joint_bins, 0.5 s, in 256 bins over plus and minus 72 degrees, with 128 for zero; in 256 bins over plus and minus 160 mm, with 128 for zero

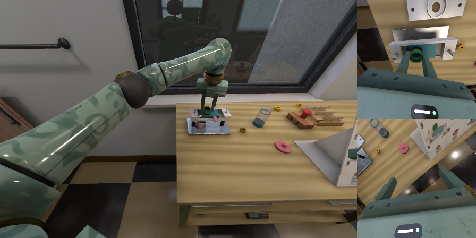R joints 106 76 -63 133 123 -117 -81, 470 -327 215, 49 -3 -87, -9 -100 -1, 110. L joints 106 6 -76 52 126 -126 -86, 649 68 127, 0 -1 -100, 9 -100 1, 32. Torso joints 198. Base. Camera 209 30 437, 69 28 -67, 37 -93 0

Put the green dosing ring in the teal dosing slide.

128 128 128 128 128 128 128 255 126 127 128 127 124 130 125 0 128 128 128 128
